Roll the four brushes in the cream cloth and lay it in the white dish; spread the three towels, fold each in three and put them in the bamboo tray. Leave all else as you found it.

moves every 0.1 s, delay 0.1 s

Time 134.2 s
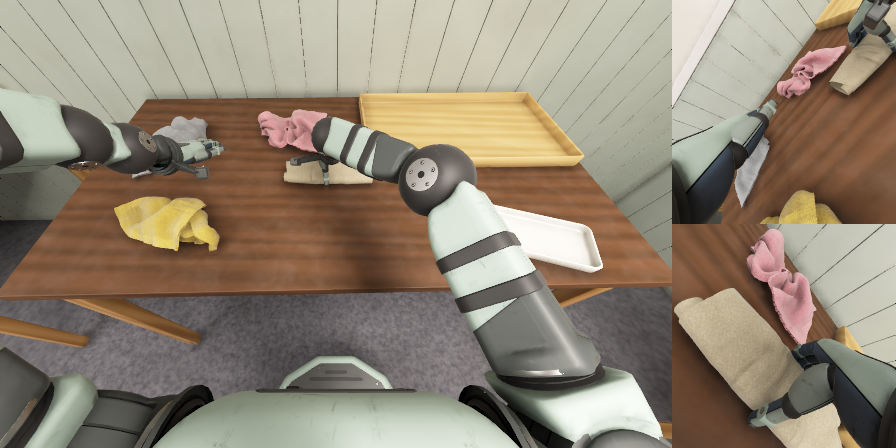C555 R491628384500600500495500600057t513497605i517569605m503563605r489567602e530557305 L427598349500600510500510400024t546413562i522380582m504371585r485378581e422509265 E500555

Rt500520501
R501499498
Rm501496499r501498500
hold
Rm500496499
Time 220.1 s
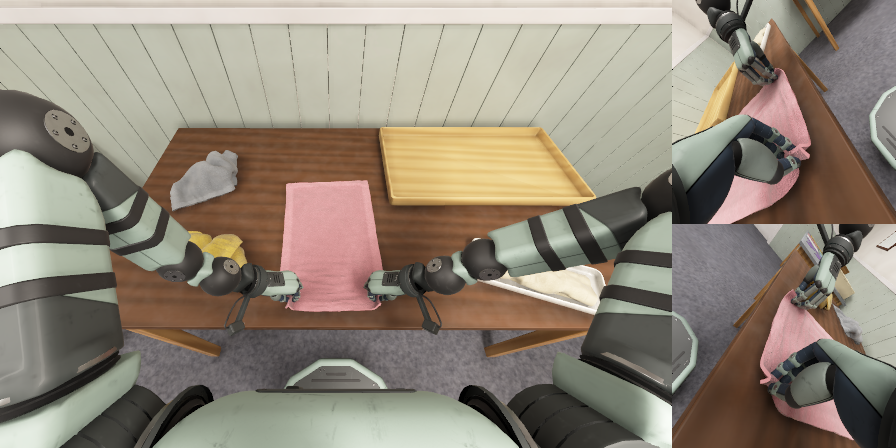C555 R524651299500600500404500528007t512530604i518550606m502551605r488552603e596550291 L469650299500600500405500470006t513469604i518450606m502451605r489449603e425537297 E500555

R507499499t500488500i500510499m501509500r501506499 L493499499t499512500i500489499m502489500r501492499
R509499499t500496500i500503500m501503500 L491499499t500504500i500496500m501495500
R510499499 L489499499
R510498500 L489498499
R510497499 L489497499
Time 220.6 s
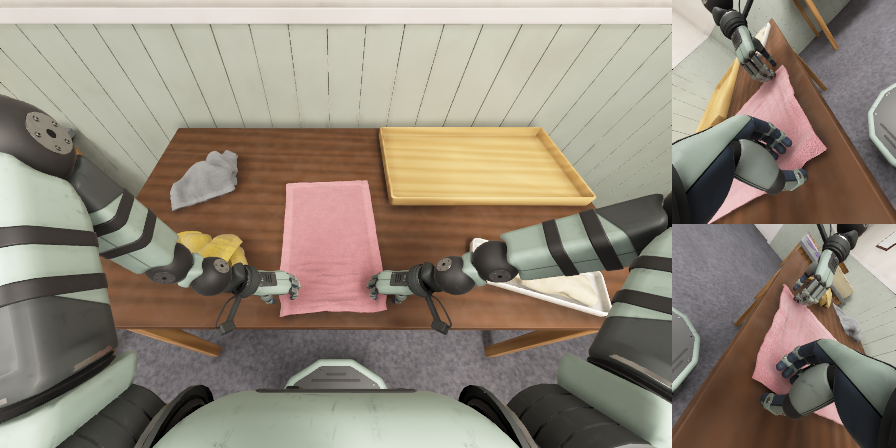C555 R529651299500600500404500528033t513517604i518562605m503562605r489562602e599550288 L465650299500600500405500470032t513483605i518438605m504438605r490438602e421537296 E500555

R510495499i500499500 L490495499
R510492500 L490492499
R508488501500501500500 L492488501
R506483503500502500500 L493483503500498500500
R503477505500505500500 L497478506500495500500
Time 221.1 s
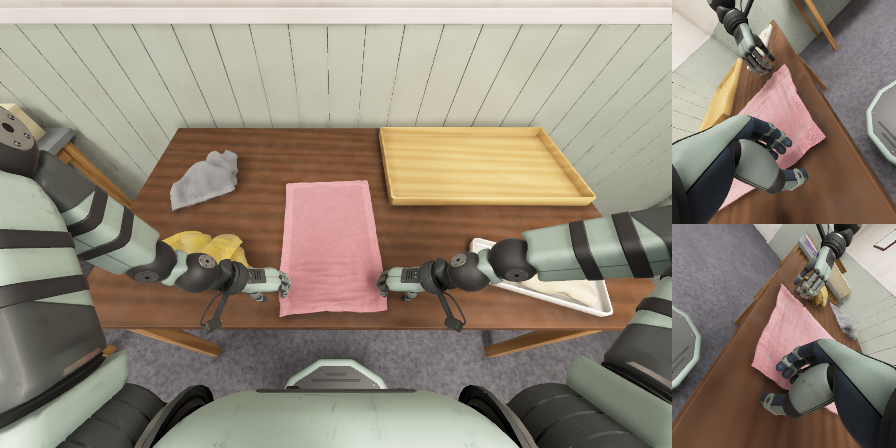C555 R534646300500600500404500530032t513517604i518561605m503562605r489562602e604546281 L460644299500600500405500469032t513483605i518438605m504438605r490438602e418531290 E500555

R500475507500507500500e502485487 L500475507500492500500
R499482504500506500500 L501482504
R499493501 L500493501
hold
hold
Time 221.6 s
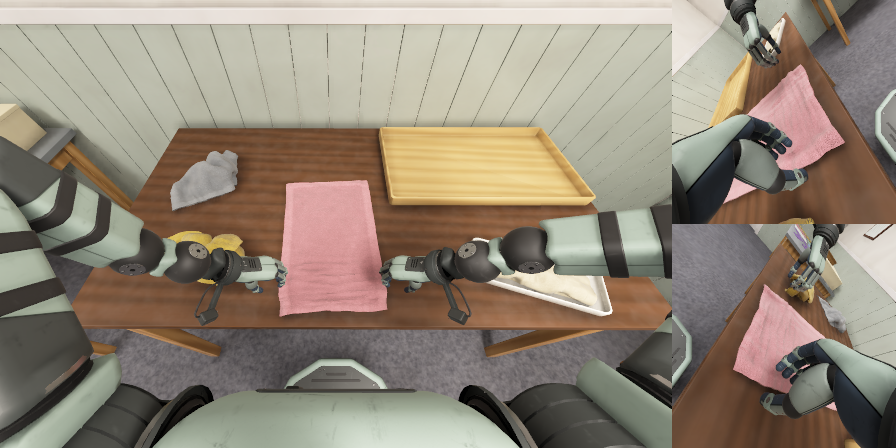C555 R534639302500600500407500537032t513517604i518561605m503562605r489562602e605542277 L460638302500600500408500462032t513483605i518438605m504438605r490438602e419524286 E500555

hold
hold
L501499498
R500499498
L500499499
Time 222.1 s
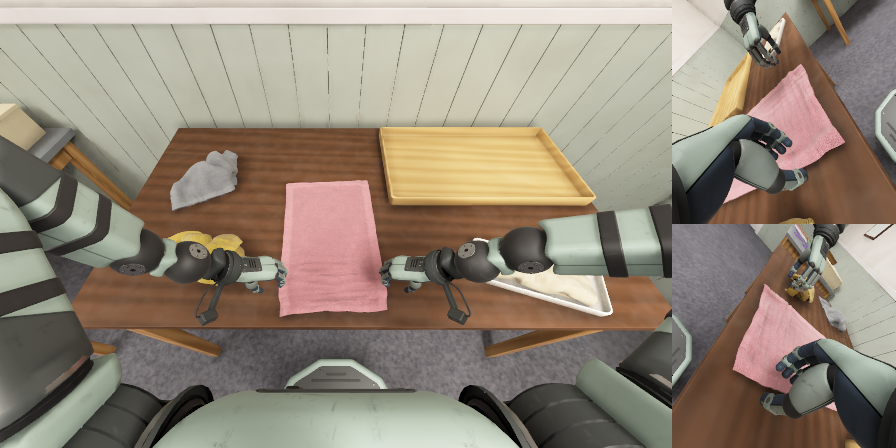C555 R534639302500600500407500537032t513517604i518561605m503562605r489562602e605541277 L460638301500600500407500462032t513483605i518438605m504438605r490438602e419524286 E500555

hold
hold
B499500500
B490502503
B476506507
B464508510
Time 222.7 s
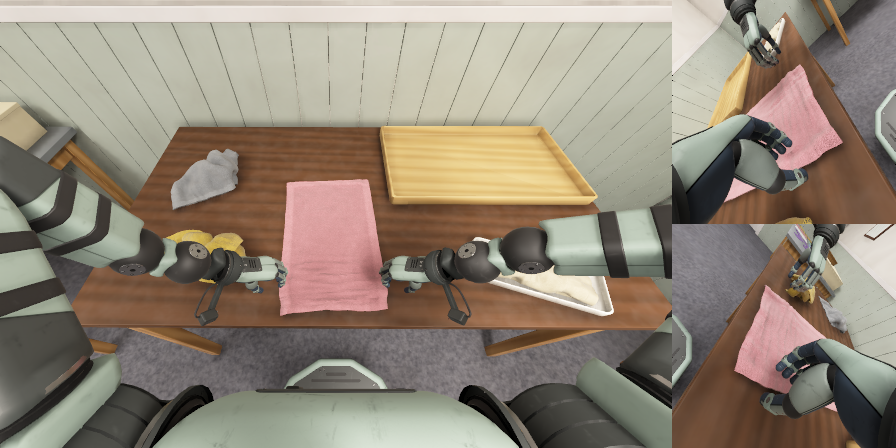C556 R533639301499600499407500537032t513517604i518561605m503562605r489562602e605541276 L460638300500600499407500462032t513483605i518438605m504438605r490438602e419524285 E500555

B462509510
B469507508
hold
hold
hold
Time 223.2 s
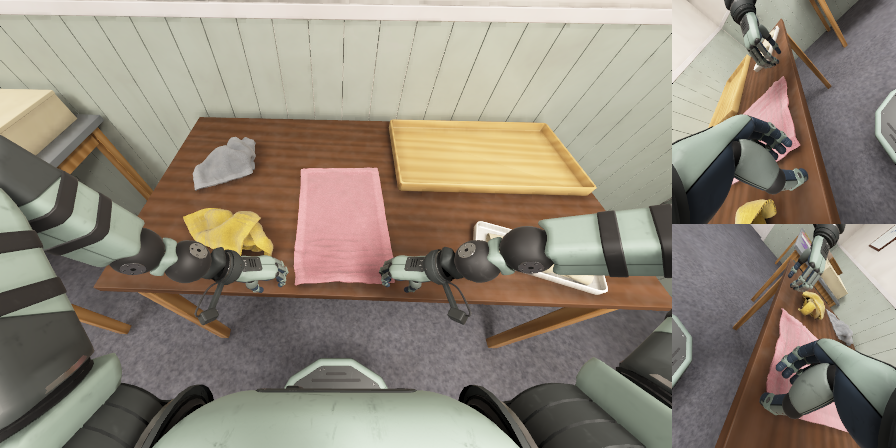C555 R534638304500600501407500537032t513517604i518561605m503562605r489562602e606542280 L460637303501600501407501462032t513483605i518438605m504438605r490438602e420525289 E500555

R502502504500500500500
hold
hold
hold
hold
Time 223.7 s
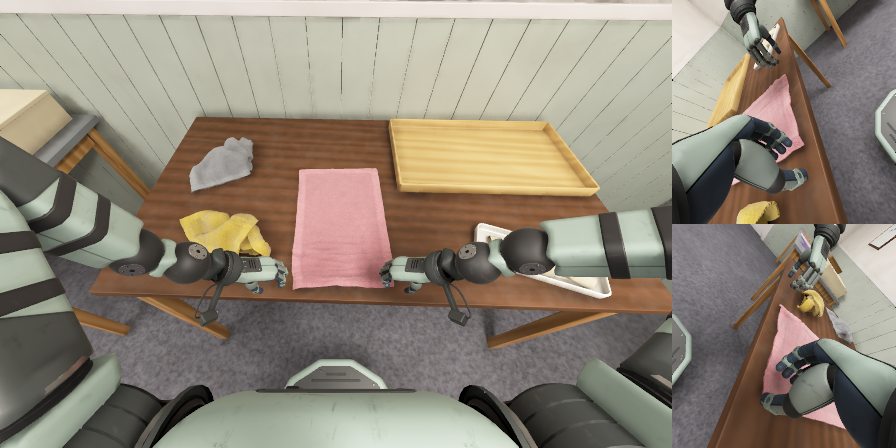C555 R534638302500600501407500537032t513517604i518561605m503562605r489562602e605542277 L460637301500600500407500462032t513483605i518438605m503438605r490438602e419524286 E500555

hold
hold
hold
R499499498500502500500t500502500r500499500 L500499498500498500500
R499500500500504500500t500510498i500495499m500498499 L501500500500496500500
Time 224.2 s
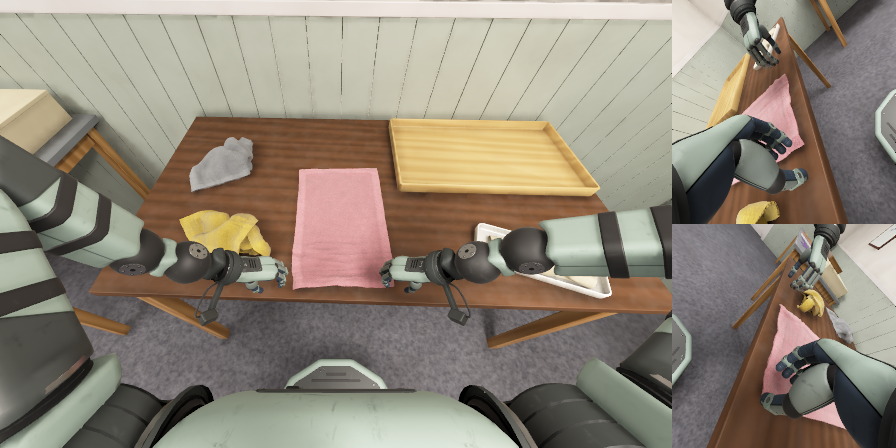C555 R534639302500600500407500538032t513517604i518561605m503562605r489562602e605541277 L460637301500600500408500461032t513483605i518438605m503438605r490438602e419524286 E500555

R499501502500507500500t500503500i500499500m500499500 L503501501501493500500
R498502503501510500500t501510498i500495499m500497500 L505502502501489500500
R497502503501513500500t500496501i500502501m500500501 L507503503500486500500
R497502503501515501500 L507503503500485499500
R497503504501516501500 L507503503500486499500e526503512
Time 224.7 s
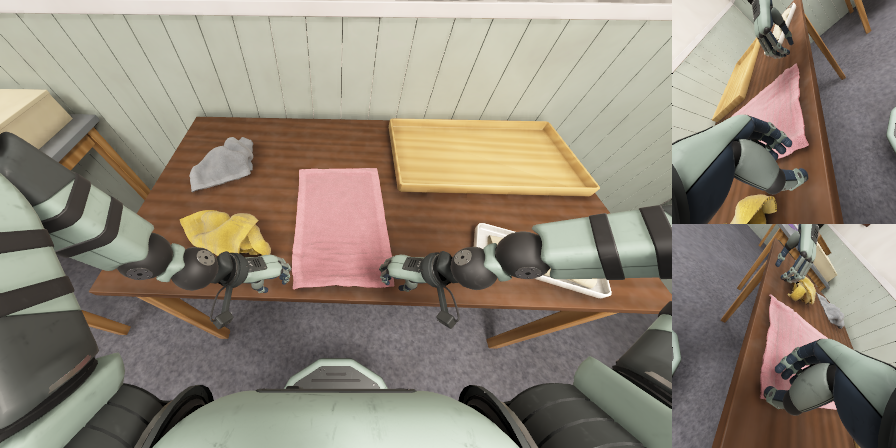C555 R533640304500600501415499552024t513523604i518559605m503560605r489561602e604542278 L462639303500600500416500446032t513483605i518438605m503438605r490438602e421525287 E500555

R497503503500514500500 L504502503501491500500e527501510
R499501502500509500500 Le515500505
R499500500t500499500
hold
hold
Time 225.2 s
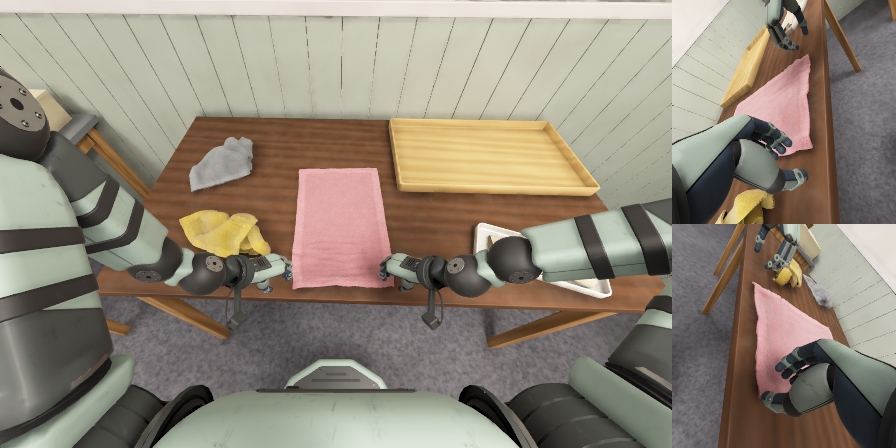C555 R532641305499600501425499566029t513519604i518560605m503560605r489561602e601542282 L464639304500600501422501437032t513483605i518438605m503438605r490438602e428526290 E500555

L500499499 B499500500
B493497503
B484494507
B481492509
B487495506
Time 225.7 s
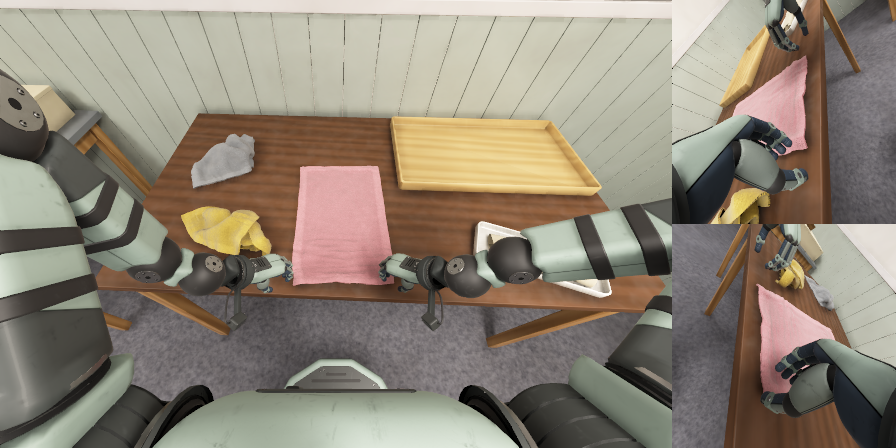C556 R532641304500600501425499566029t513518604i518560605m503560605r489561602e601542281 L464639303500600501422501437032t513483605i518438605m503438605r490438602e429525290 E500555

hold
hold
hold
hold
hold
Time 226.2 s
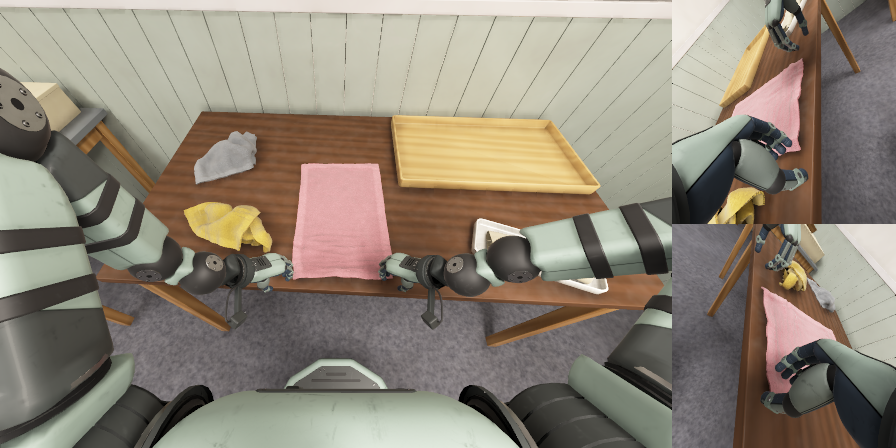C555 R532641305500600501425499566029t513518604i518560605m503560605r489561602e601542281 L464640304500600501422501437032t513483605i518438605m503438605r490438602e429526289 E500555

hold
hold
hold
hold
hold
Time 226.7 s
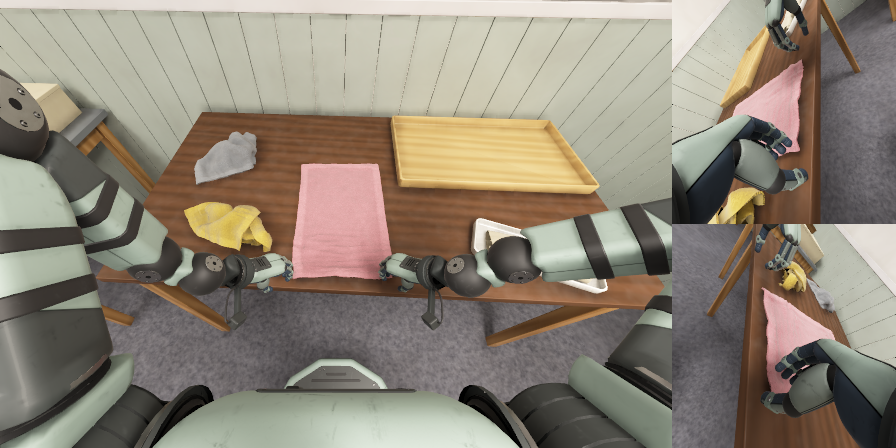C555 R532641305499600501425499566029t513518604i518560605m503560605r489561602e601542282 L464639304500600501422501437032t513483605i518438605m503438605r490438602e428526290 E500555

Le496501499
Le487502497
Le478503495
Le473505494
Le472507493
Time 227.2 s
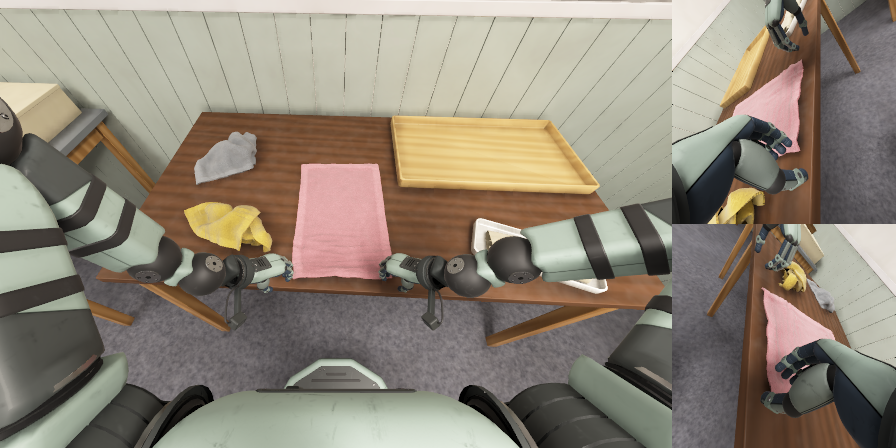C555 R532641305499600501425499566029t513518604i518560605m503560605r489561602e601542282 L464639304500600501422501437032t513483605i518438605m503438605r490438602e423526289 E500555

Le471509492
Le470512491
L500500499e469515491
Le468518490
Le471520490
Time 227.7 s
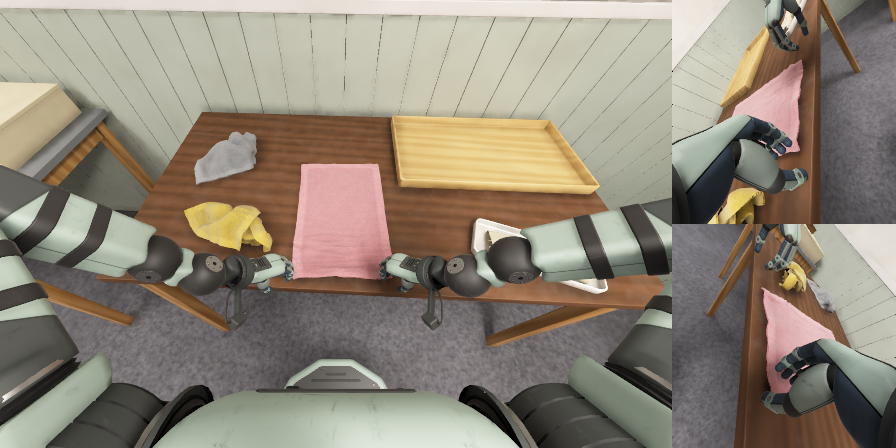C555 R532641305499600501425499566029t513518604i518560605m503560605r489561602e601542282 L464639304500600501422501437032t513483605i518438605m503438605r490438602e407532285 E500555

R500500500500501500500 L500500500500498500500e482514495
R499501501500503500500 L501500501500497500500e496506501
R499502503500506500500 L503502503500494500500e506502507
R499503504500509500500 L505503504500491500500
R499503505501511500500 L506504505500488500500
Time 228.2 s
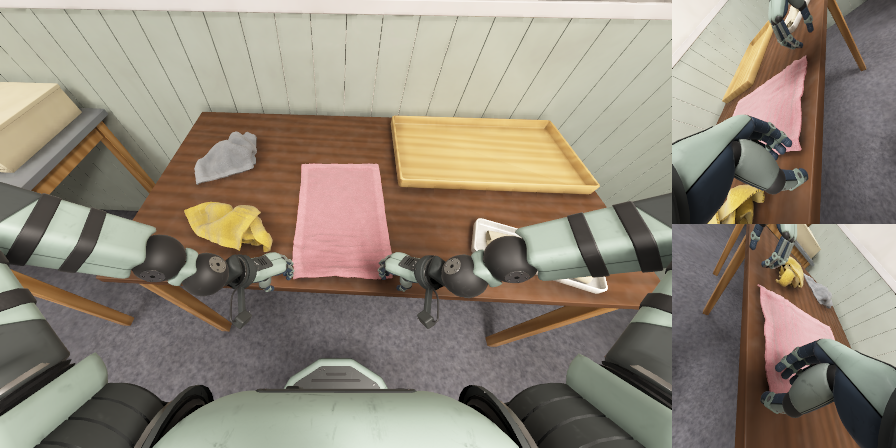C555 R532641306500600501429499570029t513518604i518560605m503560605r489561602e600542283 L465640305500600501426501432032t513483605i518438605m503438605r490438602e400537283 E500555

R498503505501512500500 L506504506500487500500e517501515
R497504505501513501500 L506504505501486500500
R497504506501513501500 L506503505501486499500
R497504506500513500500 L506504505501486499500
R498504506500513500500 L506504506501487500500
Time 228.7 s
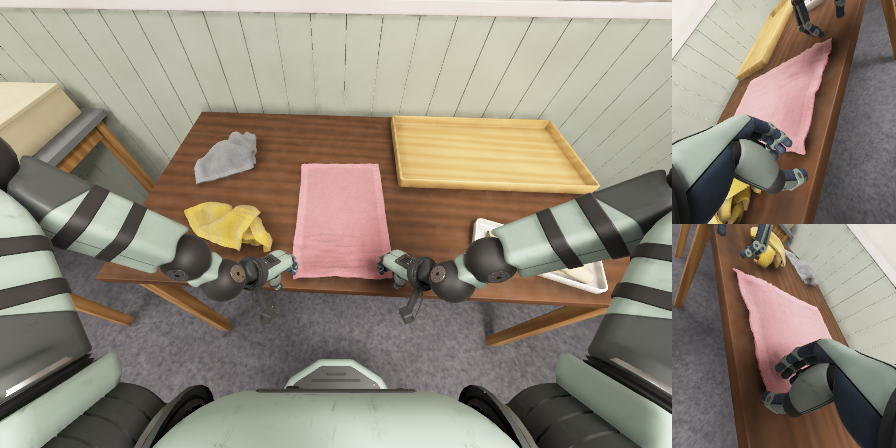C555 R530643309499600502447498585029t513518604i518560605m503560605r489561602e592541290 L468642309501600502445502416032t513483605i518438605m503438605r490438602e410537291 E500555

R498504506500513500500 L506504506500487500500
R498504506500513500500 L506504506500486500500
R497504506501513500500 L507504505501486499500
R497504505501513500500 L507504505501487499500
R497503506500513501500 L506504506500486499500
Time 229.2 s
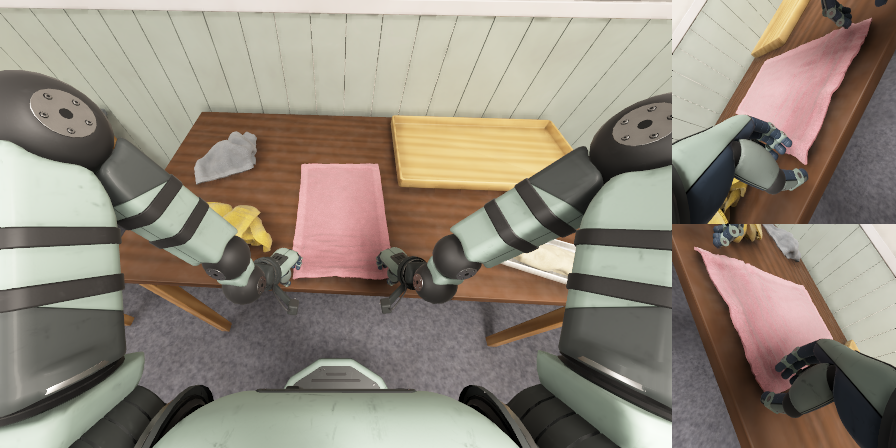C555 R529646313500600503468497595029t513518604i518560605m503560605r489561602e573537297 L471645312500600503467503406032t513483605i518438605m503438605r490438602e433533297 E500555

R497503506500513501500 L506504506500486500500
R498503505501512500500 L506503505500488500500e537504500
R498503504501511500500 L505502504501489500500e526506501
R497502503500508500500 L503502503501492499500e516505501
R498501501500505500500 L502502502500495499500
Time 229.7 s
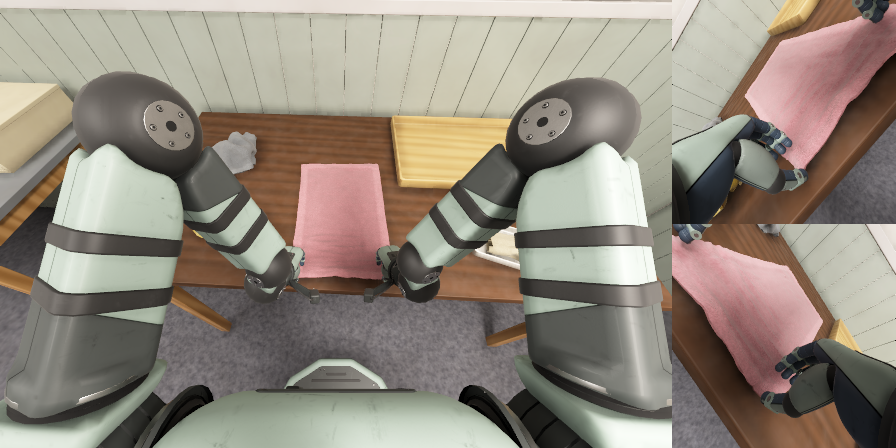C555 R528648316500600504488496599029t513518604i518560605m503560605r489561602e552536300 L473647316500600504488504401032t513483605i518438605m503438605r490438602e455534298 E500555

R500500500
hold
hold
hold
R499502499 L500502498500499500500
R499505498499501500500 L500504498
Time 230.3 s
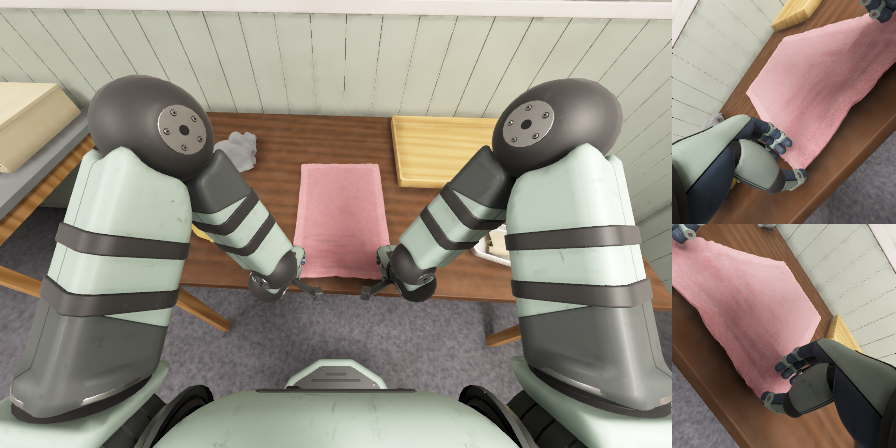C555 R528648317500600504491496600029t513518604i518560605m503560605r489561602e549536301 L474647316500600503491503400032t513483605i518438605m503438605r490438602e457535298 E500555

R500506498 L501505498
R500505498 L501505498499499500500
R499505498499500500500 L500506498
R499505497499501500500 L500505497
L500503498
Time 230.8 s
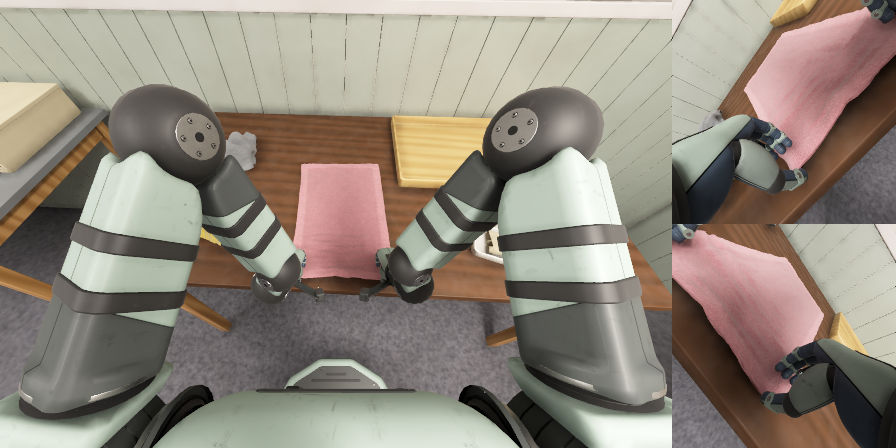C555 R528651316500600502492498600029t513518604i518560605m503560605r489561602e548539302 L474650316500600502493502400032t513483605i518438605m503438605r490438602e459537299 E500555

hold
hold
hold
R500500499
R500501499 L500501499
R499502499 L500502499
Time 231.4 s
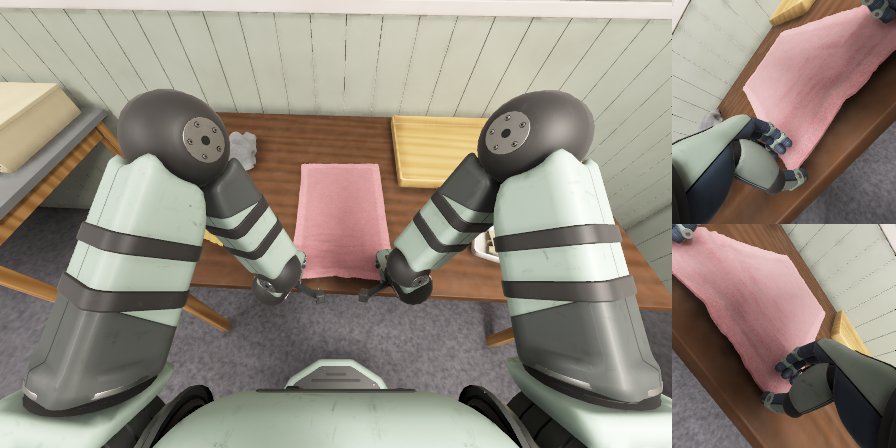C555 R528652316500600502493498600029t513518604i518560605m503560605r489561602e547540302 L474651316500600502493502400032t513483605i518438605m503438605r490438602e460538300 E500555

R499502499 L500502498
R499502499 L500502498
R500503499 L500502499
Rm500501500 L500502499
hold
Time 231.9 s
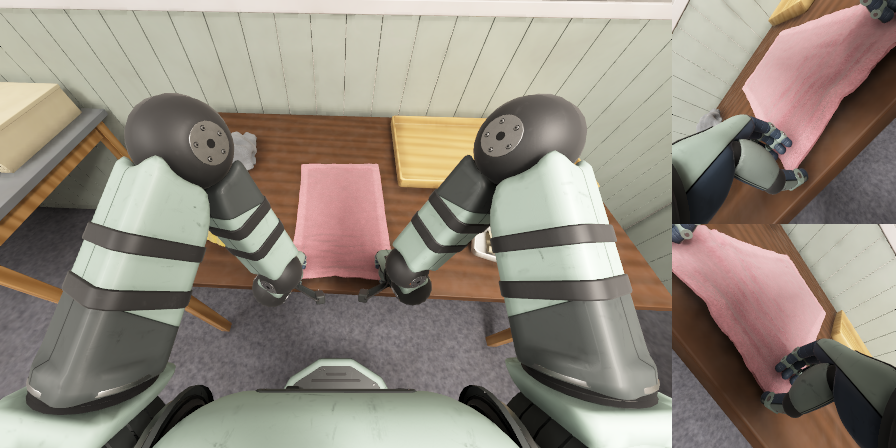C555 R528653317500600502493498600029t513518604i517560605m503560605r489561602e546541303 L474652316500600503493503400032t513483605i518438605m503438605r490438602e460539300 E500555

Ri500501500
Lm500501500
Rm500502501
Ri500502500
hold
R500502499t500503500i500498500m500498500r500496500 L500501500t500495500i500503500m500503500r500503500
R500502501t500505500i500497500m500496500r500495500 L500501501t500494500i500505500m500505500r500505500
R499502501i500497500r500494500 L500501502
R500501501t500504500i500497501m500496501r500494500 L500501502t500495500i500505500m500504500r500505500
R500502501t500504500i500497501m500496501r500494500 L500501501t500495500i500505500m500504500r500505500
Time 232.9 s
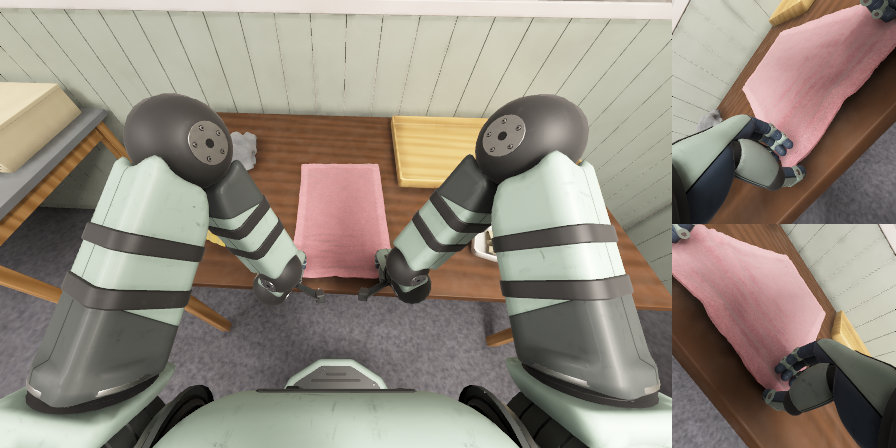C555 R528653317500600502493498600022t513522604i517557605m503556604r489556602e547541303 L474652317500600503493503400023t513478605i518442605m503442605r490443602e460540300 E500555

R500502501t500504500i500497501m500496501r500494500 L500501501i500505500m500504501r500505500
R500502500t500504500i500496500m500496500r500494500 L500502501t500495500i500505500m500504501r500505500
Rt500504500i500495500m500495500r500494500 Lt500495500i500505500m500504500r500505500
R500502499t500504500i500495500m500495500r500494500 Lt500495500i500505500m500505500r500505500
Rt500505500i500495500m500495500r500494500 L500501498t500495500i500506500m500505500r500505500
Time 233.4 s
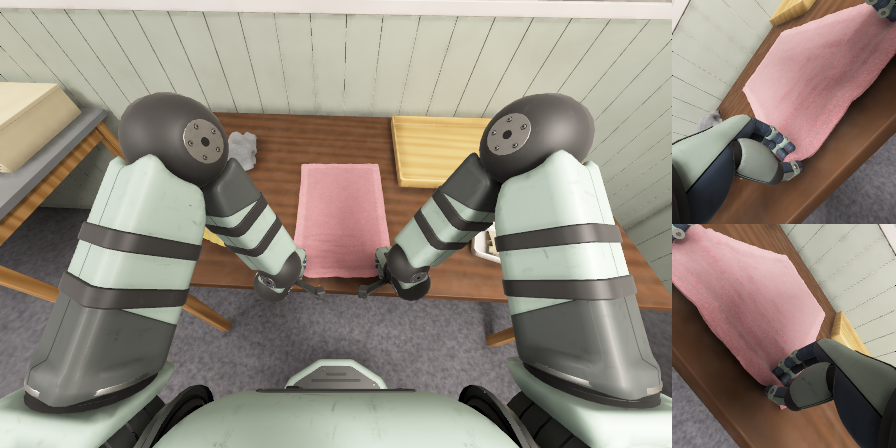C555 R528653319500600502493498600010t513528605i517551605m503550605r489547603e548541303 L474652318500600503493503400010t513472605i518448606m504448605r490450602e459539301 E500555

Rt500505500i500494500m500495500r500494500 Lt500494500i500506500r500505500
Rt500505500i500494500m500495500r500495499 L500502498t500494499i500507499m500505500r500505500
Rt500506499i500497499m500495500 Lt500492499i500507499m500505500r500505500
Rt500508499i500499499m500495500 Lt500493499i500503499m500506500r500505500
Rt500504499i500499499m500494500 Lt500489497i499508498m500503499
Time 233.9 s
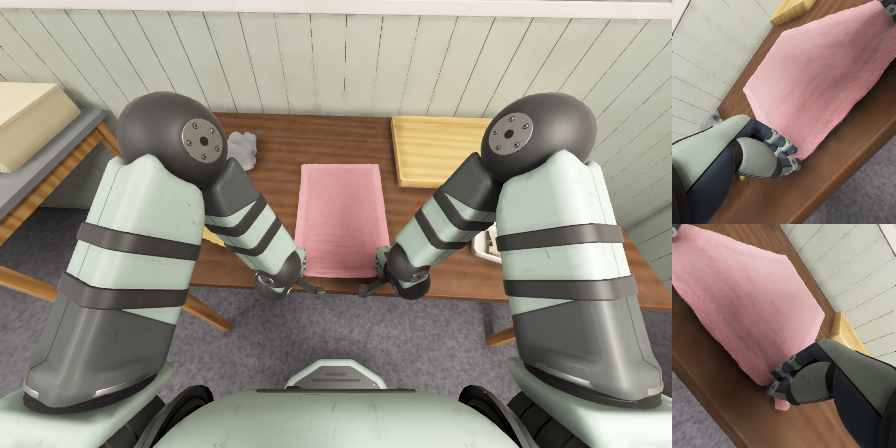C555 R528652319500600503493497600003t513530606i518546607m503544606r489539602e548540303 L474652318500600503493503400003t513469606i518453607m503453606r490458602e459539301 E500555

Rt501518494i499488496m500495497 L500502497t502474489i498516494m500507496r500503500
R500502497t503531486i498480491m501491494 Lt504463481i498523490m501510494
Rt505540478i497476487m501488493 Lt505461478i499524488m501512494
Lm501511494
hold
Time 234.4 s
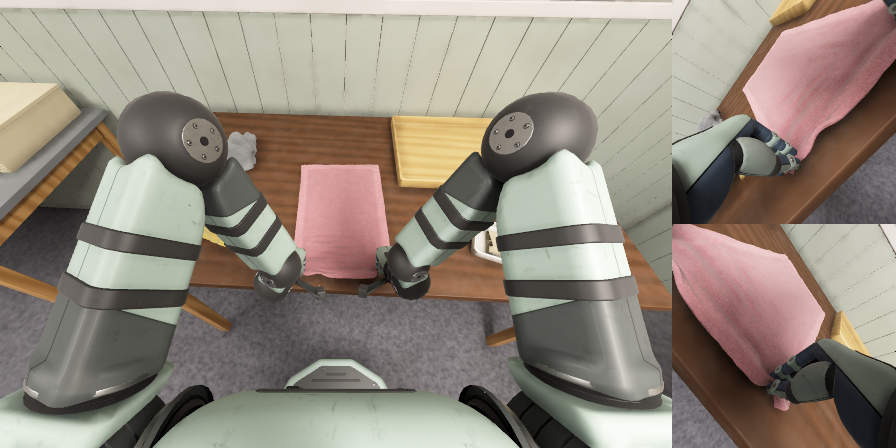C555 R528652319500600502493498600000t513531606i518544606m504543606r489538602e548540303 L474652318500600503493503400000t512467606i517454607m503455605r489462602e459539300 E500555

R499502498m499488493
hold
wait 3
R500500499 L500499500499499500500
R500498500499500500500 L499497501
R500493502498500500500 L499493502498500500500
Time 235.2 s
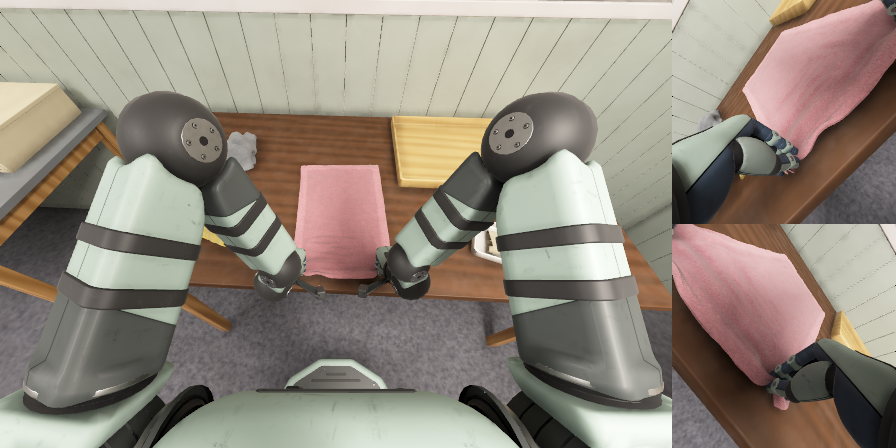C555 R528652319500600502493498600000t514532606i519544606m504543606r489538602e548540303 L474651318500600502493502400000t512466605i518454606m502456605r490462602e458539300 E500555

R500488503498499500500 L499488504497500501500
R500484505498499500500 L499484506497500500500
R500483506497500500500 L500483507497500500500
R500483508497500500500 L500483508497500500500
R500483509497500500500 L500483509497500500500
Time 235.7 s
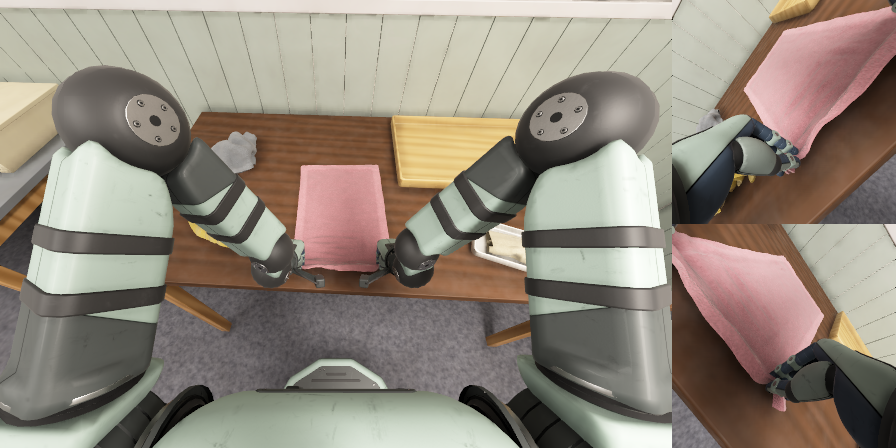C555 R528646321500600498492502600000t514532606i519544606m504543606r489538602e554533299 L474645320500600497494497400000t512465605i518454606m502456605r490462602e452532297 E500555

R500484510496500500500 L499484511497500500500
R500486512496500500500 L499485512496500500500
R500486513496500500500 L499486513496500500500
R500487514496500500500 L500487514496500500500
R500488515496500500500 L500488515496500500500
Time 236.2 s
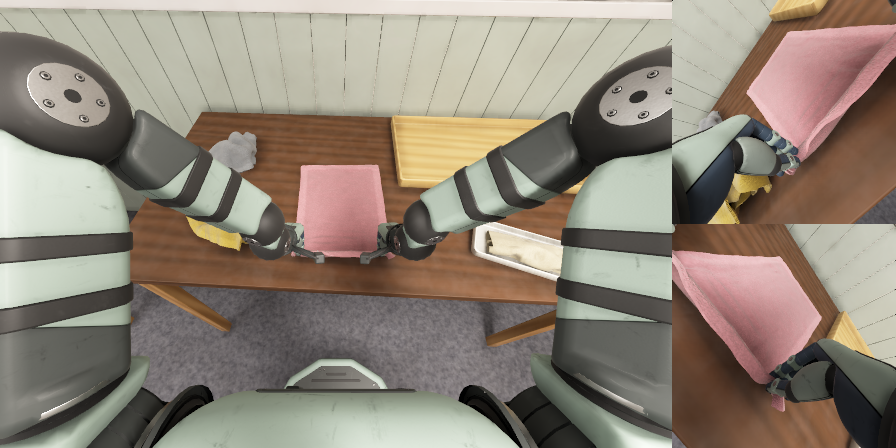C555 R528639327500600491493509599000t514532606i519544606m504543606r489538602e560527294 L474638326500600491494491401000t513466605i518455606m502456605r490462602e445525293 E500555

R500489516496500500500 L499489516496500500500
R500491516496500500500 L499491516496500500500
R500493516495500500500 L500493517496500500500
R500495517495500500500 L500495518496500500500
R500495518496500500500 L500496518496500501500
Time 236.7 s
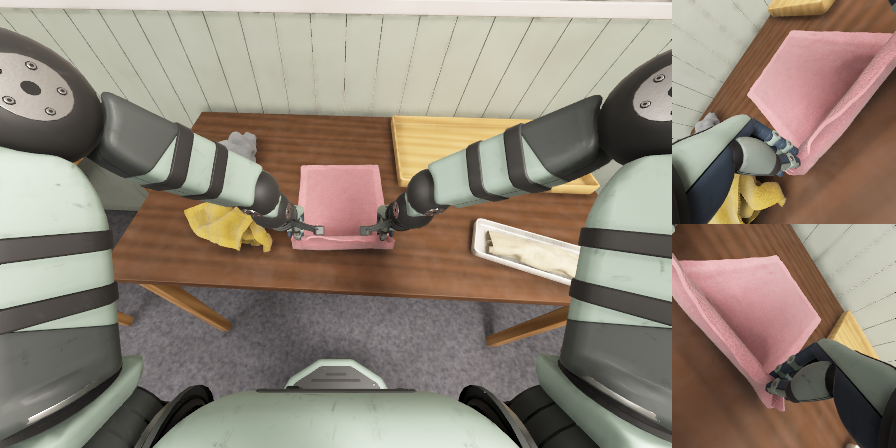C555 R528634335500599483493517598000t514532606i519544606m504543606r489538602e562526292 L474632335500599483494483402000t513466605i518455606m502456604r490462602e441524291 E500555

R500496518497500500500 L500496518496500501500
R500496518497500500500 L500496518496500500500
R500497518496500500500 L500497518496500500500
R500498517496500500500 L499498518496500500500
R500500518496500500500 L499500518496500500500
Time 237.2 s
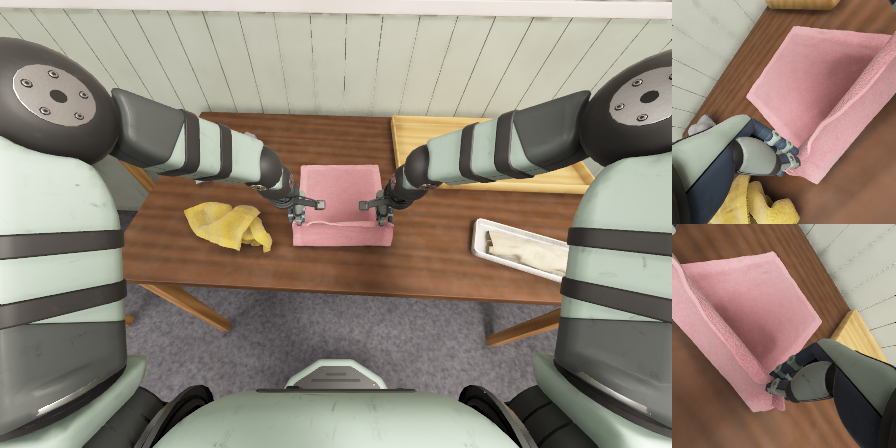C555 R528632345500597476493524597000t514532606i519544606m504543606r489538602e561528294 L474630344500597475494475403000t513466605i518455606m502456604r490462602e442527294 E500555

R500502518496500500500 L500502518497500500500
R500504517496500500500 L500504517497500500500
R500506517496500500500 L500505517496500500500
R500507517496500500500 L500507517496500500500
R500507516496500500500 L499508517496500500500
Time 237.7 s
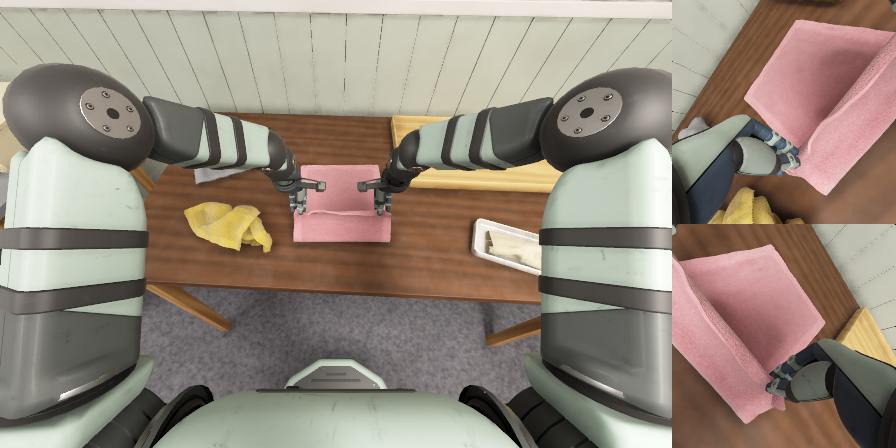C555 R528634355500595468493532594000t514532606i519544606m504543606r489538602e558534299 L474632354500595468494468405000t513466605i518455606m502456604r490462602e444533298 E500555

R500508515497500500500 L499509516496500500500
R501508515497500500500 L500509515497500500500
R501510514497500500500 L500510513497500500500
R500511513497500500500 L500511513497500500500
R500511512497500500500 L500511512497500500500
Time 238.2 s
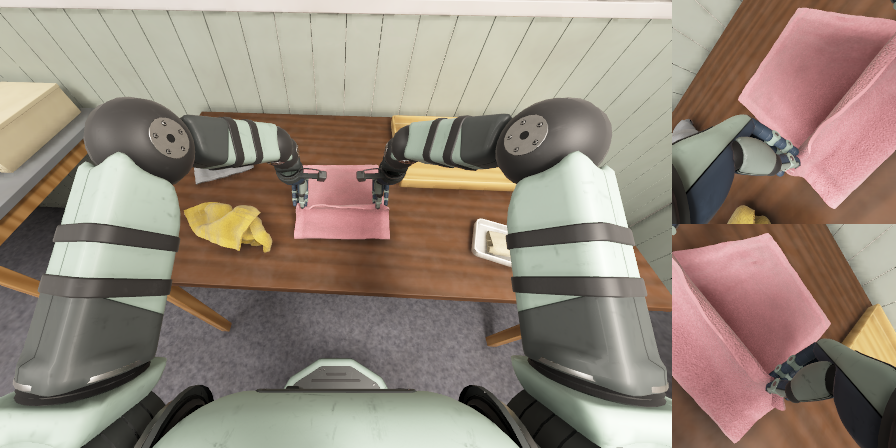C555 R528638363500592462493538592000t514532606i519544606m504543606r489538602e553543304 L474637363500592461494461408000t513466605i518455606m502456604r490462602e448543303 E500555

R500510510497500500500 L499510510497500500500
R500507506 L499507506
R500504502499500500500 L500504502
hold
hold
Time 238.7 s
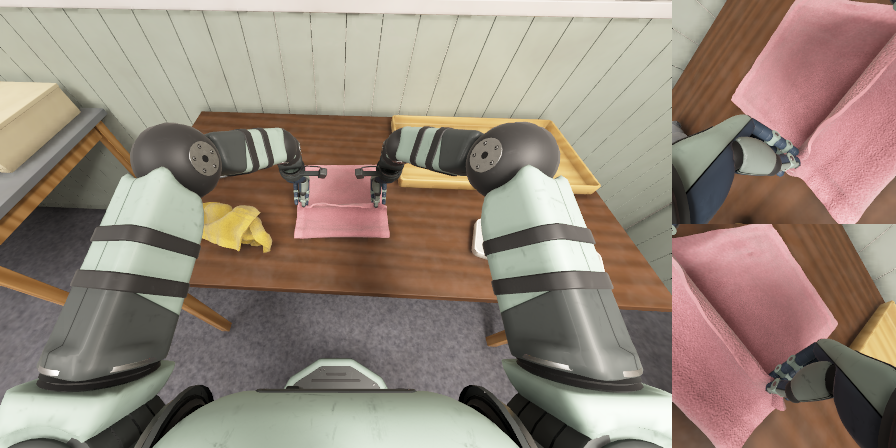C555 R528643368500591458493542590000t514532606i519544606m504543606r489538602e550551306 L474641367500590457494457410000t513466605i518455606m502457604r490462602e451551305 E500555

R500499499
hold
hold
R500500500 L499501500
R500502501 L499502502
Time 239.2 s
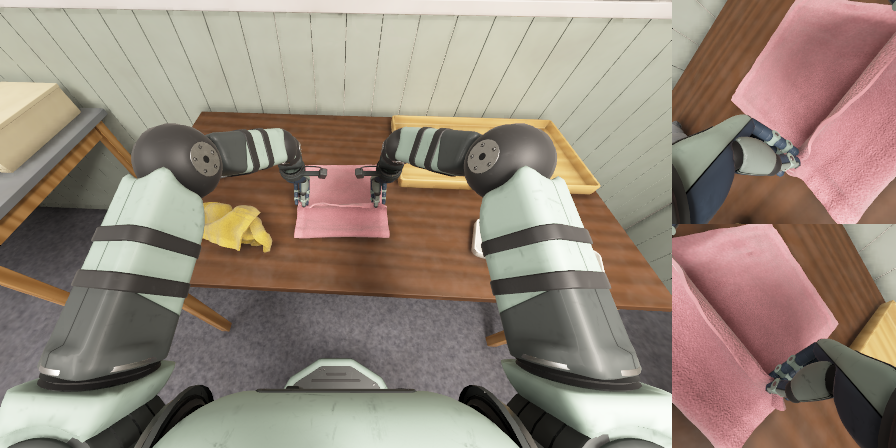C555 R528643368500590457493542590000t514532606i519544606m504543606r489538602e550551306 L474642367500591458494458410000t513466605i518455606m502457604r490462602e451551306 E500555

R500504504 L500504504
R501506506 L500506506
R501508508 L500508508
R501510509501500500500 L499510509
R500509508502500500500 L499509508502501500500
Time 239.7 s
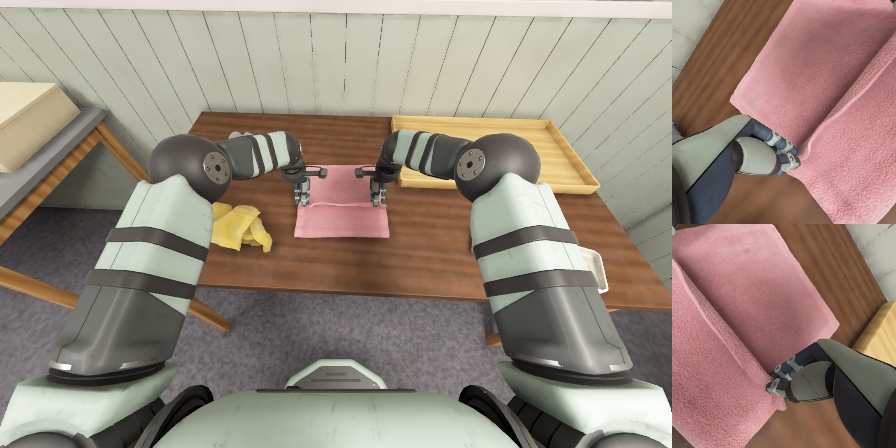C555 R528646371500590457493543590000t514532606i519544606m504543606r489538602e548556308 L474644371500591457494458410000t513466605i518455606m502457604r490462602e453556307 E500555

R500507506503500500500 L499508506
R501505503 L499505503502500500500
R501503502502500500500 L499503501
hold
L500500499501500501500
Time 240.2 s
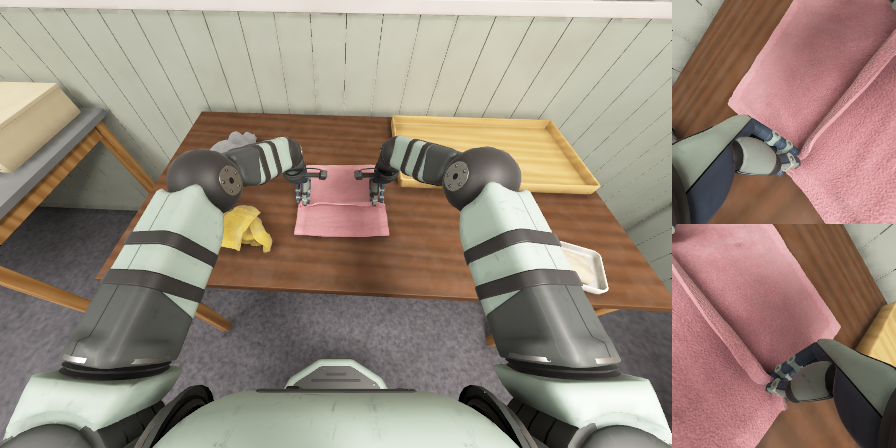C555 R528650375500592460493539592000t514532606i519544606m504543606r489538602e547561309 L473648374500591460493460409000t513466605i518455606m502457604r490462602e454562308 E500555

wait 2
L499500498
hold
Rt503534482i496479490m500491495r500502501 Lt504467481i497520490m502507496r500498500
R501499500501500500500t501516492i498494496m499501498r499509501 L500500499501500500500t502485492i499506496m501497499r500493500
R501499501503500500500t499494499i499510500m499512500r499518502 L500499501503500500500t500508499i499491499m500487501r499481500
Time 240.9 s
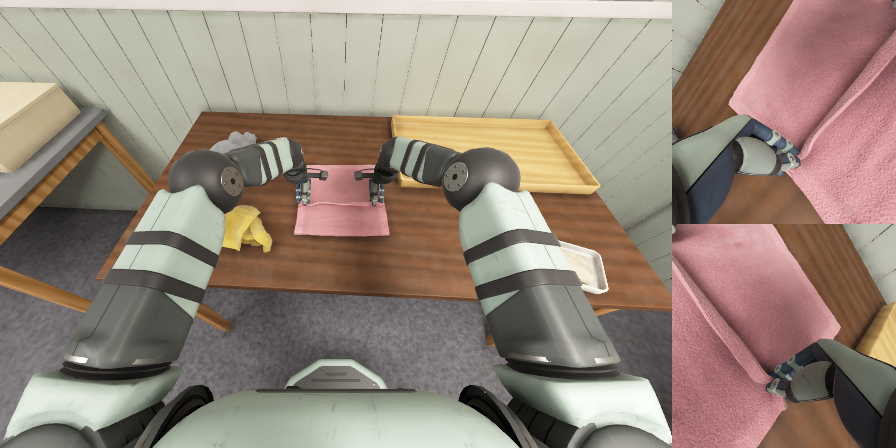C555 R528650375500592461493539592000t514532606i519544606m505543606r489540602e547561309 L473649375500592460494461408000t513466605i519454606m502456604r490461602e454562308 E500555

R500499502504500500500t499486499i499515500m499516500r499518500 L500499502504500500500t500516499i499483500m501486501r499480500
R500498503505500500500t499483499i499516498m500517500r501511499 L499499503505500500500t501519500i499485499m501486501r500486500
R499499503506500500500t500489500i499510499m500509500r502507499 L500499503507500499500t500513500i499491499m501493500r501493500
R500499503507500500500t500496500i500504500m500503500 L500498503507500499500t500505500i500499499
R500498504508500501500i500500501 L500498504507500500500i500501500
